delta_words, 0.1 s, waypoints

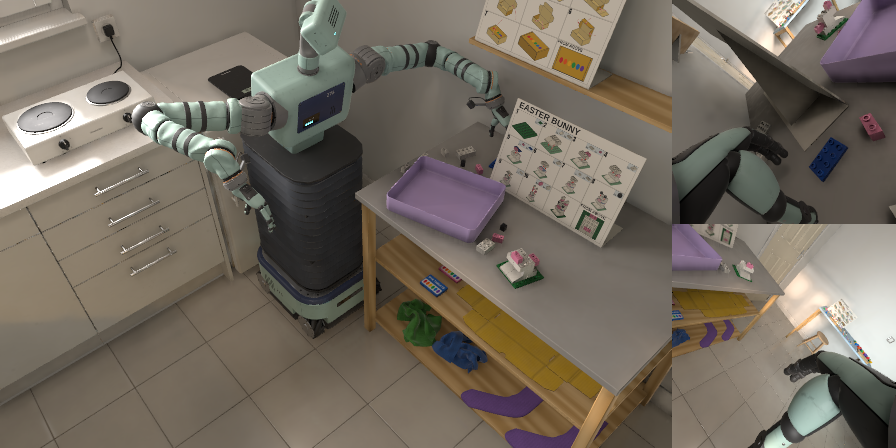R -259 1085 1144, 0 100 0, 76 0 -65, 81, tips 13 -10 103, 18 89 104, 3 90 105. L 513 1222 1653, 1 100 0, -66 0 75, 61, tips 13 -2 105, 18 -76 106, 3 -76 106. Base. Camera 1298, -3 70 72, 100 5 0

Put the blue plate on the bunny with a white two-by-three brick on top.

R near 1 tipnear 1t500500500i500500500m500500500 L right 52 down 15 near 16 tipaway 4 ccw 1 tipright 4 close 1t500500500m500501500 B500500500
